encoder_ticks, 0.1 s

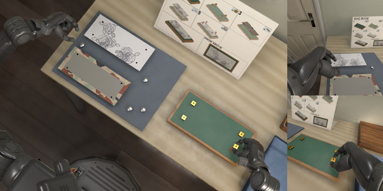R joints 59 70 -63 85 104 -43 8, 529 -364 72, -5 49 -87, 100 5 -3, 6, tips 16 33 124, 16 61 126, 6 45 64, -10 42 58, -21 41 52. L joints 31 68 -9 106 77 -65 48, 507 358 211, 16 -55 -82, -96 -27 0, 15, tips 15 -25 124, 15 -68 126, 7 -44 74, -10 -40 66, -21 -39 60. Torso joints 270. Base. Camera 165 -166 1498, 22 14 -97, 57 -82 1
2715,2843,1326,3012,3230,1555,2140,6,16,33,124,16,61,126,6,45,64,-10,42,58,-21,41,52,2398,2820,1946,3254,2919,1312,2590,15,15,-25,124,15,-68,126,7,-44,74,-10,-40,66,-21,-39,60,270,0,0,2048

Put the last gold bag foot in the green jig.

2686,2871,1343,2993,3277,1548,2072,0,17,39,122,17,54,124,6,45,65,-10,42,58,-21,41,53,2398,2820,1946,3254,2919,1312,2590,16,15,-25,125,15,-68,126,7,-44,74,-10,-40,66,-21,-39,60,270,0,0,2048
